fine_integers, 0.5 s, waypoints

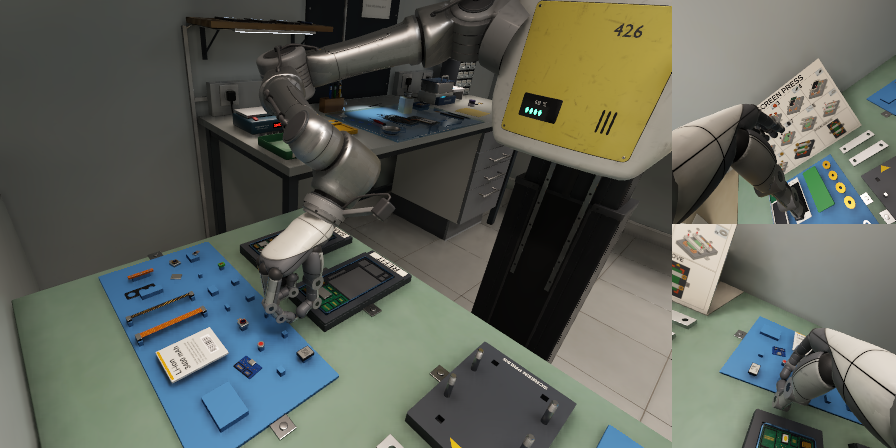R 608 -105 837, 6 19 -98, 99 -11 4, 0, tips 18 41 123, 19 61 125, 7 48 72, -11 44 63. L 590 306 1111, 0 0 -100, -100 0 0, 104, tips 9 10 133, 25 -112 135, 7 -113 135, -11 -113 131. Base. Camera 849 219 1229, -60 -63 -50, -75 65 7
60775,-10530,83704,-22533,-20160,-2629,0,1808,4114,12255,1888,6069,12460,732,4752,7157,-1060,4425,6325,58952,30621,111132,22193,-22196,-23,10370,877,992,13309,2491,-11245,13485,651,-11258,13531,-1138,-11321,13130,0,0,0

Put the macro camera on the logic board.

52400,-10522,83870,-22532,-20159,-2589,0,1901,4821,12039,2015,5344,12117,735,4853,6782,-1061,4562,6081,58891,30611,111168,22198,-22198,-15,10370,877,992,13309,2491,-11245,13485,651,-11258,13531,-1138,-11321,13130,-4,-15,1
